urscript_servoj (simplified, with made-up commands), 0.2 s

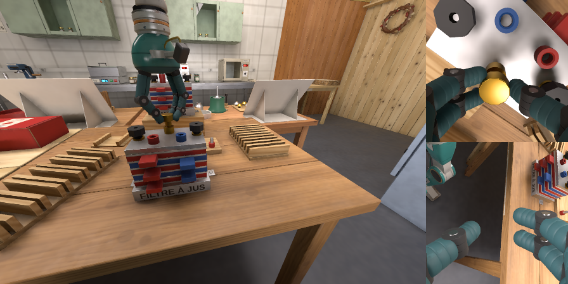R joints 33 50 20 125 -61 110 -173, 296 -224 281, -10 73 -68, 55 61 57, 30, tips 0 -24 145, 12 23 147, -12 23 146. L joints 110 81 -103 115 -78 71 -143, 420 284 166, 1 0 -100, -97 23 -1, 18, tips 0 18 145, 12 -17 146, -12 -18 146. Torso joints 474. Base. Head 28 27. Camera 189 42 257, 79 42 -45, 47 -88 0
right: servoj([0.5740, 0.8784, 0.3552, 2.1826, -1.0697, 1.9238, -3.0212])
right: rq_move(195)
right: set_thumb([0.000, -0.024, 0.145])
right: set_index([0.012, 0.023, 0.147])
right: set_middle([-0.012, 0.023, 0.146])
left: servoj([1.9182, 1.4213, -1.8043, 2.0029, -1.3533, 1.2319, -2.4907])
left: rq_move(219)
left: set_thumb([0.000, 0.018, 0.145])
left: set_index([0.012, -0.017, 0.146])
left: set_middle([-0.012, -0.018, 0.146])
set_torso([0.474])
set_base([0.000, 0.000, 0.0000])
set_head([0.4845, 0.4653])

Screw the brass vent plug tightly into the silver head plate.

right: servoj([0.5761, 0.8789, 0.3544, 2.1839, -1.0692, 1.9227, -3.0188])
right: rq_move(194)
left: servoj([1.9007, 1.4300, -1.7860, 1.9991, -1.3523, 1.2397, -2.7936])
left: rq_move(249)
left: set_thumb([0.000, 0.008, 0.141])
left: set_index([0.012, -0.010, 0.144])
left: set_middle([-0.012, -0.010, 0.144])
set_head([0.4826, 0.4626])
